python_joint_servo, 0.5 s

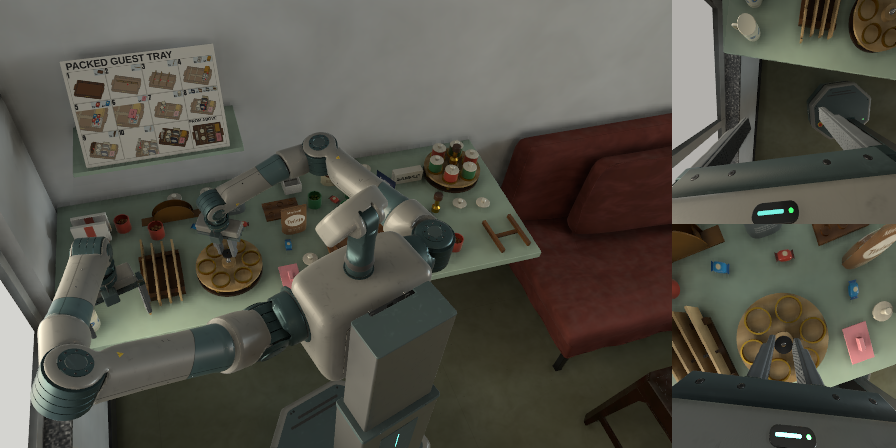R joints 92 -4 -100 87 -95 87 -43, 555 127 97, 12 -13 -98, -71 -71 0, 33. L joints 19 121 -16 129 117 -76 26, 345 495 290, 0 0 -100, 0 -100 0, 128. Torso joints 667. Base. Camera -576 509 1558, 54 -38 -75, -54 -84 4
right.servo_j([1.604, -0.076, -1.745, 1.523, -1.653, 1.526, -0.747])
right.gripper.move(0.033)
left.servo_j([0.324, 2.119, -0.274, 2.245, 2.041, -1.327, 0.451])
left.gripper.move(0.128)
torso.move(0.667)
base.move(0.000, 0.000, 0.000)

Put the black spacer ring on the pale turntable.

right.servo_j([1.584, -0.081, -1.760, 1.522, -1.672, 1.511, -0.738])
right.gripper.move(0.023)
